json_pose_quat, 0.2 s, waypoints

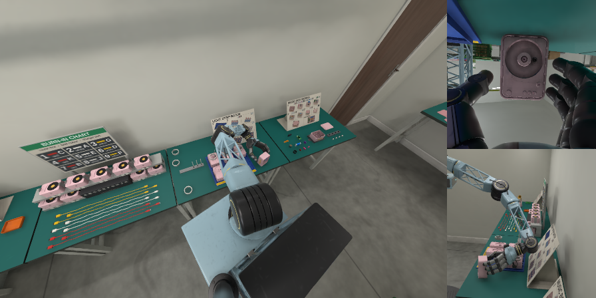R 413 -518 879, -92 -4 -38, 5 -100 0, 100, tips 0 -63 176, 30 61 178, 0 61 178, -30 60 178. Camera 1 161 1935, 50 -34 -80, -57 -82 0
{"arm": {"position": [0.413, -0.518, 0.879], "rotation": [0.013, 0.831, 0.019, -0.556], "gripper": 0.100, "thumb": [0.000, -0.063, 0.176], "index": [0.030, 0.061, 0.178], "middle": [0.000, 0.061, 0.178], "ring": [-0.030, 0.060, 0.178]}}

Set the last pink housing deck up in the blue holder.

{"arm": {"position": [0.409, -0.519, 0.879], "rotation": [0.012, 0.830, 0.019, -0.557], "gripper": 0.095, "thumb": [0.000, -0.057, 0.176], "index": [0.030, 0.058, 0.178], "middle": [0.000, 0.058, 0.178], "ring": [-0.030, 0.057, 0.178]}}
